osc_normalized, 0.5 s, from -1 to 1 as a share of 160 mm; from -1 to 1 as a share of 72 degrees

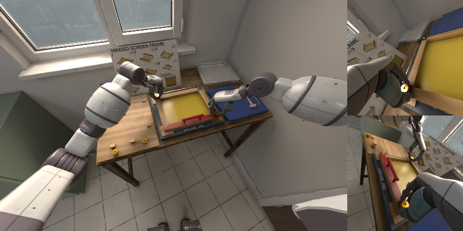R 584 -308 81, -2 0 -100, 60 80 -1, 19, tips 21 38 153, 34 77 155, 9 78 154. L 765 18 77, 1 1 -100, -79 62 0, 19, tips 22 -39 152, 33 -78 154, 9 -78 153. Base. Head -8 54. Camera 185 -9 641, 59 -8 -80, -13 -99 0

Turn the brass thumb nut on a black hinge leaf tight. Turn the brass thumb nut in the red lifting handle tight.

[-0.001, 0.006, 0.001, -0.008, -0.001, -0.476, 0.93, -0.001, -0.026, 0.001, 0.000, 0.007, 0.000, 0.000, 0.006, -0.001, 0.000, 0.001, 0.001, -0.002, 0.001, -0.477, 0.93, -0.001, 0.014, 0.007, 0.001, -0.007, 0.002, 0.000, 0.000, 0.000, 0.000, 0.000, 0.000, 0.000, 0.000]
